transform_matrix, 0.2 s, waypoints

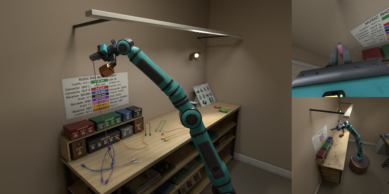R 797 380 706, 92 28 -27, 11 -85 -52, 15. Camera -100 1122 733, 55 -80 -24, -82 -57 -1
matrix: 0.379 0.108 0.919 0.797 -0.450 -0.847 0.284 0.380 0.809 -0.521 -0.272 0.706; gripper: 0.015

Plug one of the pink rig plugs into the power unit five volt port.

matrix: 0.379 0.107 0.919 0.798 -0.450 -0.846 0.284 0.380 0.809 -0.521 -0.272 0.706; gripper: 0.000
